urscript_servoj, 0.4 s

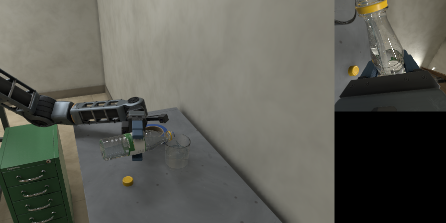R joints 3 38 72 91 57 71 -15, 463 -508 123, -86 -51 1, 3 -4 100, 63. Torso joints 411. Camera -74 -826 560, 81 35 -47, 40 -92 1
servoj([0.0486, 0.6692, 1.2569, 1.5805, 0.9884, 1.2410, -0.2646])
rq_move(85)
set_torso([0.411])

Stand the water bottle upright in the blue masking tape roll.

servoj([0.0497, 0.6674, 1.2555, 1.5778, 0.9983, 1.2447, -0.2321])
rq_move(95)
